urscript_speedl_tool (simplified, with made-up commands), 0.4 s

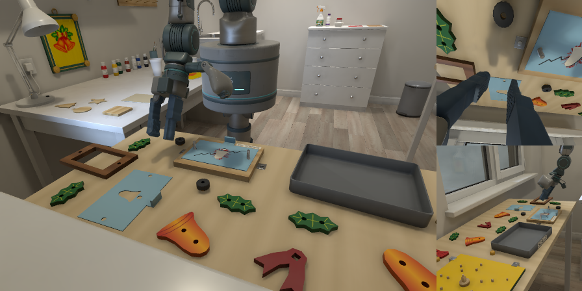R -138 263 565, -17 85 -49, 87 -10 -48, 38. Base. Camera 340, -2 47 89, 100 3 0

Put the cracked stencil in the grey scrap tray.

speedl(in_tool([0.147, 0.158, -0.066, 0.05, -0.02, -0.07]), a=5)
rq_move(140)
set_base([0.000, 0.000, 0.000])
